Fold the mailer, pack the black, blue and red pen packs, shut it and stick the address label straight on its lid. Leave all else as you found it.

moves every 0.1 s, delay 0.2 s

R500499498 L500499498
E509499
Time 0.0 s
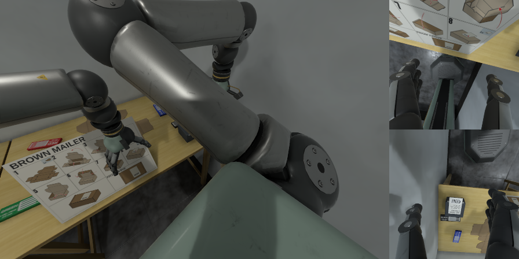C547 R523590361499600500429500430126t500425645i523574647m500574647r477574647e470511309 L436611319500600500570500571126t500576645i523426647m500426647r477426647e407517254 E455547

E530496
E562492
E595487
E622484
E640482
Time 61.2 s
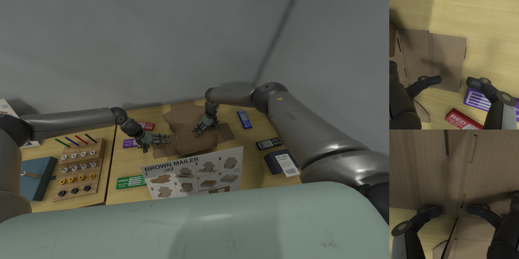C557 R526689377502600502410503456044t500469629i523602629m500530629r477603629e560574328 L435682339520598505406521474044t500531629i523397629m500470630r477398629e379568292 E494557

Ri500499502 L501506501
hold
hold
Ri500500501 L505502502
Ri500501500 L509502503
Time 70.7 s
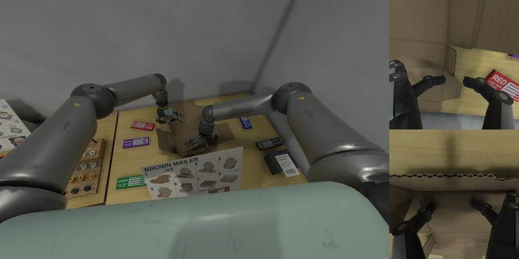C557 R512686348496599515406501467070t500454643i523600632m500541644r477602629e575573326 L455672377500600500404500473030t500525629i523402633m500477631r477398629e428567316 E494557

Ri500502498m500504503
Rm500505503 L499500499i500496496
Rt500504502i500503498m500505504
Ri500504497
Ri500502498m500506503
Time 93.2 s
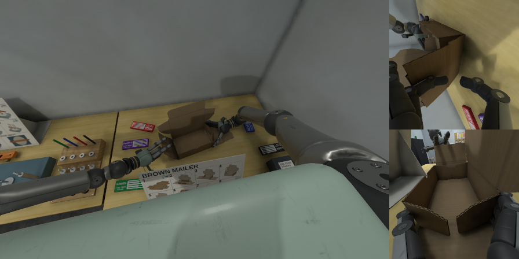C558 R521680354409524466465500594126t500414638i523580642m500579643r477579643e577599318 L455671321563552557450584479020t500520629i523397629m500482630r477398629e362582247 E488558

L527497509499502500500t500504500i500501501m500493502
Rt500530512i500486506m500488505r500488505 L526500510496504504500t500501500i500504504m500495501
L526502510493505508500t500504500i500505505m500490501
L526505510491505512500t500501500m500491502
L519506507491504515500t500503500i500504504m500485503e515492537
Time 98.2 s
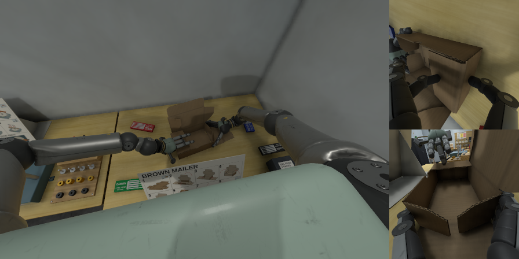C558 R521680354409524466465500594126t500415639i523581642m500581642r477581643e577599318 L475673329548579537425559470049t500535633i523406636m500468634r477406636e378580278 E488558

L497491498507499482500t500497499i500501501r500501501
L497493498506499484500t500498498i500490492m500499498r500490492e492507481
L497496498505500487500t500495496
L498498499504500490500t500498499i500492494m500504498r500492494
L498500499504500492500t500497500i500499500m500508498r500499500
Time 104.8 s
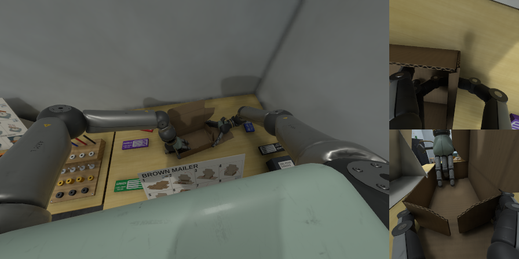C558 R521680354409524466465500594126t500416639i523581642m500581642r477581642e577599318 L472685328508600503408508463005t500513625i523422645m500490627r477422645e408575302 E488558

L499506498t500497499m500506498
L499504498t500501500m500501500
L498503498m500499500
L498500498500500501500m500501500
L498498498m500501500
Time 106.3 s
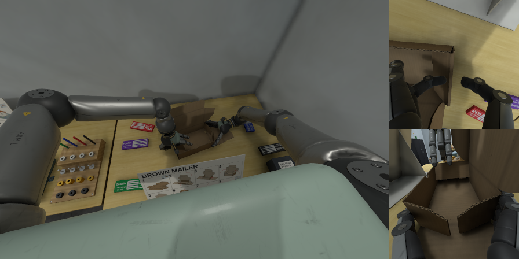C558 R521680354409524466465500594126t500415639i523581642m500581642r477581642e577599318 L468667326500600501407501462026t500522628i523402633m500478630r477402633e407564304 E488558

L499511499i500497497r500497497
L500511499
L499512498m500499502
Lm500498504
L497508497m500496507
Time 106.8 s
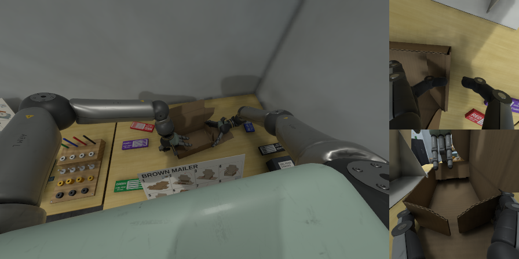C558 R521680354409524466465500594126t500416639i523581642m500581642r477581642e577599318 L467671326501600500407501463023t500522629i523400632m500481626r477400632e406566303 E488558

Lm500495509
Lm500494510
Lm500492511
Lm500491512
Lm500490513
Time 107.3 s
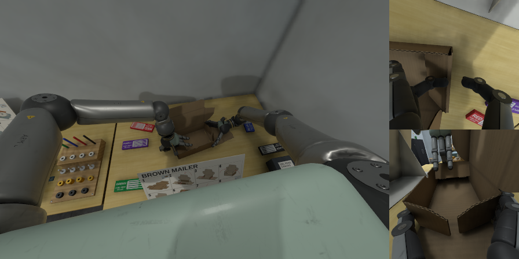C558 R521680354409524466465500594126t500416639i523581642m500581642r477581642e576599318 L468672326501600501407501463021t500522629i523400632m500483625r477400632e406567303 E488558

Lm500488513
Lm500487513
Lm500486513
Lt500499500m500486513
L497510497502500496500
L498511497506499489500t500498500i500497498m500491510r500497498
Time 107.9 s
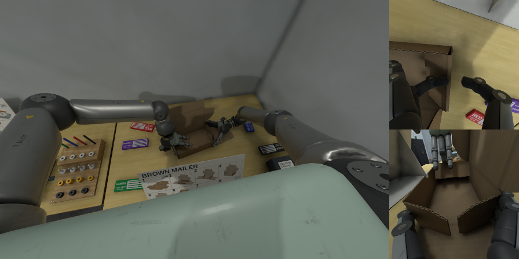C558 R521680354409524466465500594126t500416639i523581642m500581642r477581642e576599318 L468671326501600501407502463021t500522629i523400631m500483627r477400632e405567303 E488558

L498511497508499485500i500496497m500495506r500496497
L498511498509499484500i500498498m500496506r500498498
L500510498509499484500t500499500m500498504
L500509498509499484500t500497499i500502502m500502503r500502502e468515468
L501509498510499484500t500494497i500504503m500505501r500504503e472515468
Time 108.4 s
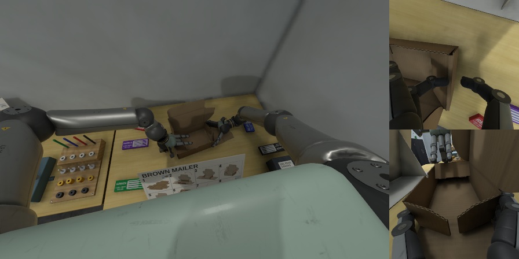C558 R521680354409524466465500594126t500416639i523581642m500581642r477581642e577599318 L469672327522597513410525463019t500521629i523397629m500484626r477397629e391570294 E488558

L501508498510498484500t500493496i500506505m500507500r500506505
L501507498509498484500t500493496i500507505m500508500r500507505
Rt500527510r500485506 L501507498509498484500t500495498i500506505m500508501r500506505
L501507498510498483500i500507505m500505503r500507505
L500507498509498483500t500505504i500491493m500492509r500491493
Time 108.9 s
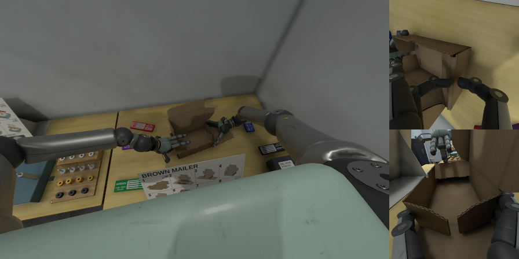C558 R521680354409524466465500594126t500416639i523581642m500581642r477581642e577599318 L470672327549582530424557468007t500514626i523404635m500489623r477404635e375577276 E488558

L501506499509498483500t500507505m500490510r500489491
L503506500509498483500t500506503m500489511
L505505501509497483500t500503501m500489511e504520487
L506504501509497483500m500488512
L506504501506499489500m500488512
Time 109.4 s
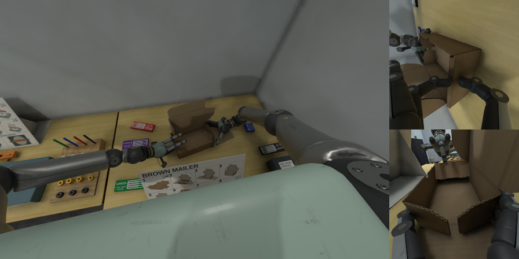C558 R522680354409525466465500594126t500416639i523581642m500581642r477581642e577599318 L471673328570557544447582478011t500517629i523399631m500488624r477399630e370586262 E488558

L505503501503500495500
Lm500489511
hold
hold
hold
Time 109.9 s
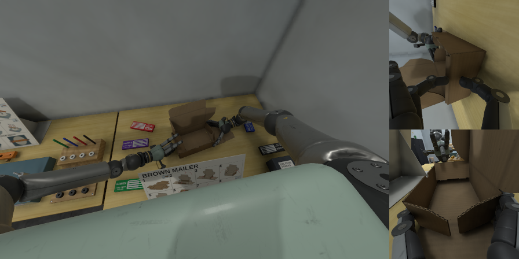C558 R523680355409525467466500594126t500416639i523581641m500581642r477581642e577599318 L471673327577540549462591485017t500518629i523398630m500484630r477397629e371592258 E488558

L504495502t500499500
L503490502500500501500
L505490503499501503500
L506495503498501506500
L506500502m500488506
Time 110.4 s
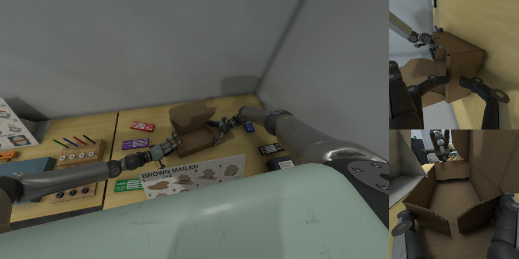C558 R523680355409525467466500594126t500416639i523582641m500581642r477581642e577599318 L470672327577541549462591484016t500518629i523398630m500485632r477397629e370591257 E488558

L505505501
L505507501501500499500
L505507502m500486506
L505506502m500487506
L506504502
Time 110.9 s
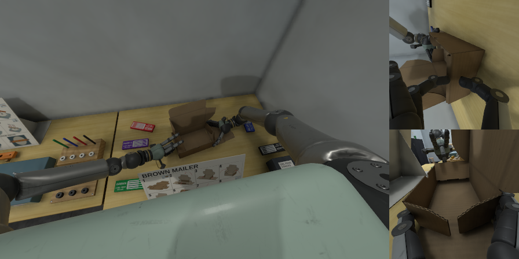C558 R523680355409525467466500594126t500416639i523582641m500581642r477581642e577599318 L470673327575545548457589483015t500518629i523398630m500485631r477397629e370590258 E488558

Lm500491506
Lm500492506
L506501502
L504495501499500501500m500493507
L503489501499500503500m500494507
L506487503497500508500
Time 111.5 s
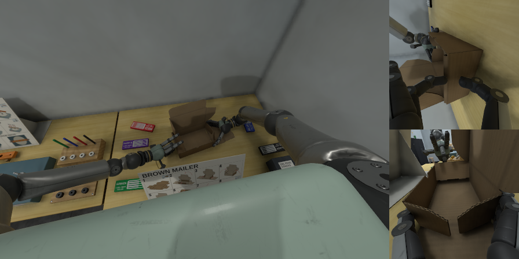C558 R523680355409525467466500594126t500416639i523582641m500581642r477581642e577599318 L470674328576544548458589484019t500518629i523398630m500481630r477397629e371591258 E488558

Rt500526509i500484506r500484506 L509491504496500512500m500492506
L506499502497500510500m500501499
L503505500498500505500t500500501m500507495
L501509500m500507494e505501509
L501510500499500502500e505502508
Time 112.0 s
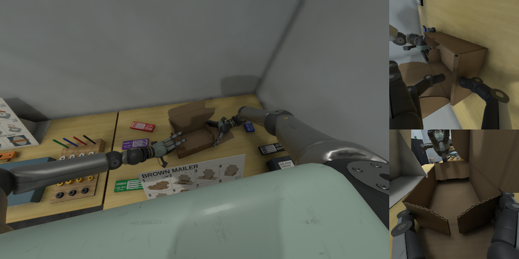C558 R522680354409524466465500594126t500416639i523581642m500581642r477581642e577599318 L472671328569557546446582479023t500518628i523398630m500476636r477397629e370586261 E488558

L501506500t500501502
L501503499t500502501m500505498
Lt500501500i500502502m500509497r500502502
Lt500500499i500503503r500504503
Rt500519508i500490505m500488505r500488505 Lt500499500i500505504m500509497r500505504
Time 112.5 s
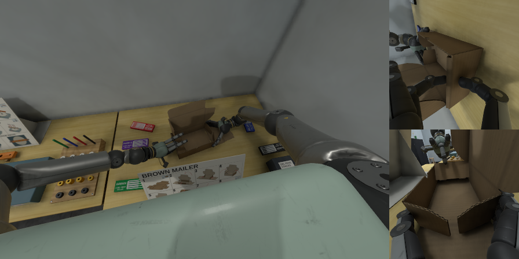C558 R522680354409524466465500594126t500416639i523580642m500581642r477581642e577599318 L472674328567559545444580478019t500517628i523398630m500480631r477397629e371586263 E488558

Rt500506503i500497502m500496502r500496502 Lt500498500i500505504m500509496r500505504
Rt500500499i500499500m500501500r500501500 Lt500497500i500505504m500510496r500506505
Rt500500499i500499500 Li500506505m500511495r500506505
Rt500499500i500499500m500500499r500501500 Lt500496499i500507505r500507505
Rt500499500i500500499m500500499r500500499 Lm500512495r500504503
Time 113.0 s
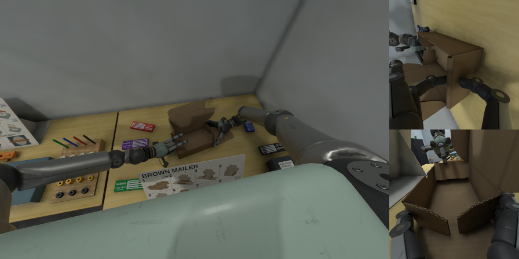C558 R522680354409524466465500594126t500414638i523582641m500582642r477582642e577599318 L472674328567559545444580478018t500518627i523404635m500482631r477404635e371586263 E488558

Rt500498499i500502499m500502498r500502498 Lr500503502
Rt500493494i500508495m500510493r500509492 Li500504502r500503502
Rt500488490i500513492m500515490r500513491 Li500504503r500502501
Rt500487489i500513492m500511492r500511493 Li500505503m500511495r500502501
Rt500489491i500509494m500505497 L500502499t500497499r500502501
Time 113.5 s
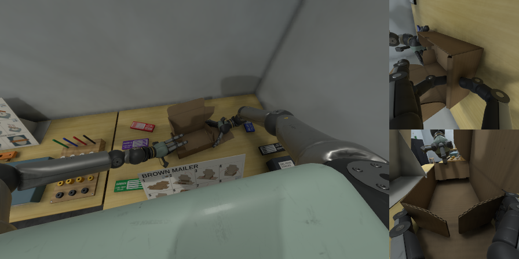C558 R521680354409524466465500594126t500410635i523588637m500587638r477586639e577599318 L472674328567560544444580478018t500518627i523412640m500482631r477411640e371586263 E488558

Rt500492494i500507495 Li500500499r500504502
Rt500500501i500500499m500502499 Li500501500m500510496
Rt500505504i500499501 Li500502501r500504502
R502499500t500502501 Li500505502r500504502
R511498502501499498500t500504503i500499501m500499501r500499501 Lr500504502
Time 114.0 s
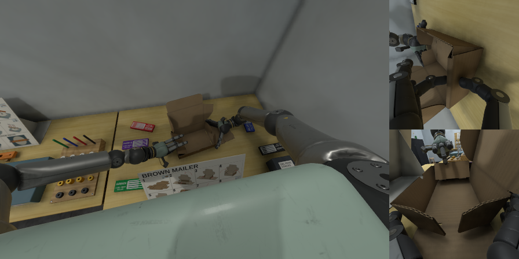C558 R521680354409524466465500594126t500396624i523598631m500596632r477596632e577599318 L472674328567559544444580478018t500518627i523416642m500482631r477415642e371586264 E488558

R521496505502499495500t500499500i500503498m500504498r500504498 Li500503501
R527494505504499491500t500499499r500504497 Li500502501r500503501
R529493501505499487500
R528492493506499485500t500498498i500503498m500503498r500503498
R525489486507499484500t500499500i500500499m500499500r500501499
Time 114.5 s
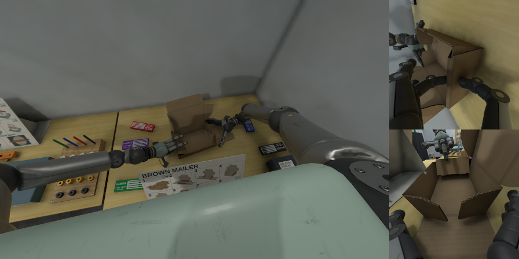C558 R529679356412532466464500593126t500400627i523599631m500600631r477599631e582595319 L472674328567559544444580478018t500518627i523421645m500482631r477420644e371586263 E488558

R520484483508497484500t500500501i500499500
R514481484508493484500t500502502i500499501m500499500r500498501
R506480489507490486500t500505504i500497502m500496502r500496502e515471501
R501478493507488488500t500506504i500498502m500499501r500499501
R498478496507486489500t500511508i500493504m500496503r500496503
